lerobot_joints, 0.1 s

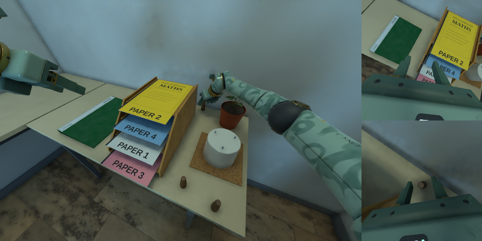R joints 94 23 -76 41 -122 66 -15, 796 -253 55, 50 15 -85, 24 -97 -2, 48. L joints 96 52 -43 120 -147 122 -3, 552 231 315, 62 -19 -76, -31 -95 -2, 55. Torso joints 191. Base. Head -9 43. Camera 217 -14 468, 73 -12 -68, -16 -99 0
{"right_j1.pos": 93.7, "right_j2.pos": 23.5, "right_j3.pos": -76.4, "right_j4.pos": 41.4, "right_j5.pos": -122.2, "right_j6.pos": 66.0, "right_j7.pos": -14.6, "right_grip.pos": 43, "left_j1.pos": 96.3, "left_j2.pos": 52.1, "left_j3.pos": -43.1, "left_j4.pos": 120.3, "left_j5.pos": -147.5, "left_j6.pos": 122.3, "left_j7.pos": -2.5, "left_grip.pos": 50, "t1.pos": 190.6, "forward.pos": 0.0, "left.pos": 0.0, "turn_left.pos": 0.0, "pan.pos": -9.4, "tilt.pos": 42.6}

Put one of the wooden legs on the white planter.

{"right_j1.pos": 93.6, "right_j2.pos": 23.7, "right_j3.pos": -76.5, "right_j4.pos": 42.0, "right_j5.pos": -122.3, "right_j6.pos": 66.0, "right_j7.pos": -14.3, "right_grip.pos": 43, "left_j1.pos": 96.3, "left_j2.pos": 52.1, "left_j3.pos": -43.1, "left_j4.pos": 120.3, "left_j5.pos": -147.5, "left_j6.pos": 122.3, "left_j7.pos": -2.5, "left_grip.pos": 50, "t1.pos": 190.6, "forward.pos": 0.1, "left.pos": 0.0, "turn_left.pos": 0.0, "pan.pos": -9.4, "tilt.pos": 42.6}
